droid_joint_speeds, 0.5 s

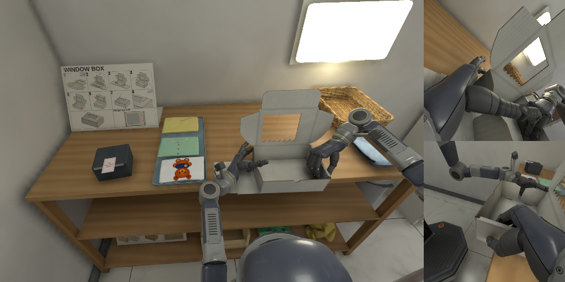R joints 26 62 -54 55 101 -106 -53, 468 -107 814, -50 13 -86, 0 99 15, 4, tips 19 40 122, 21 59 124, 5 59 124, -13 58 121, -28 58 109. L joints 54 21 -53 83 102 -51 7, 543 95 837, 6 -100 -1, -100 -6 -1, 96, tips 71 13 109, 27 -143 97, 3 -129 120, -16 -134 108, -17 -30 70. Torso joints 436. Base. Camera 10 299 1400, 76 -3 -65, -6 -100 -2

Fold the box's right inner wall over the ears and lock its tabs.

[0.01, 0.00, -0.06, -0.02, 0.03, 0.04, -0.04, 1.00, 0.000, 0.000, 0.000, 0.000, 0.000, 0.000, 0.000, 0.000, 0.000, 0.000, 0.000, 0.000, 0.000, 0.000, 0.000, 0.00, 0.00, 0.00, 0.00, 0.00, 0.00, 0.01, 0.00, 0.000, 0.000, 0.000, 0.000, 0.000, 0.000, 0.000, 0.000, 0.000, 0.000, 0.000, 0.000, 0.002, -0.013, 0.014, -0.002, 0.000, 0.000, 0.000]
